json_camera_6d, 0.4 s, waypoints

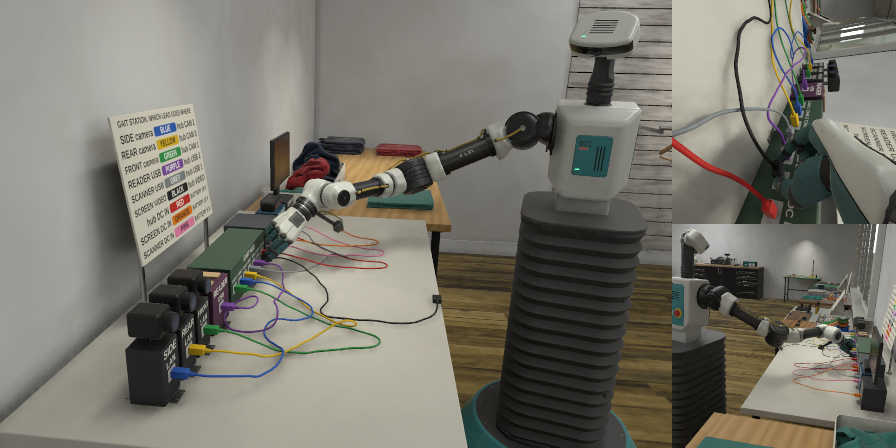R -177 83 1372, -70 69 20, -6 23 -97, 6, tips 10 33 123, 20 61 126, 7 45 62, -11 43 55, -23 42 50. Base. Camera 1325, 2 -96 -28
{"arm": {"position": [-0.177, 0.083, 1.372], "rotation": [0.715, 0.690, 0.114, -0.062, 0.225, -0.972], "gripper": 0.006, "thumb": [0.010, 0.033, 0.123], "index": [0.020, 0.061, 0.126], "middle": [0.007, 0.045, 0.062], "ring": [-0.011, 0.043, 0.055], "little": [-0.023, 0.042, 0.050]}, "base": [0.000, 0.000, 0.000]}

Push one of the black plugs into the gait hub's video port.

{"arm": {"position": [-0.178, 0.084, 1.372], "rotation": [0.715, 0.690, 0.113, -0.063, 0.225, -0.972], "gripper": 0.000, "thumb": [0.016, 0.046, 0.119], "index": [0.018, 0.046, 0.121], "middle": [0.007, 0.045, 0.062], "ring": [-0.011, 0.043, 0.055], "little": [-0.021, 0.042, 0.051]}, "base": [0.000, 0.000, 0.000]}
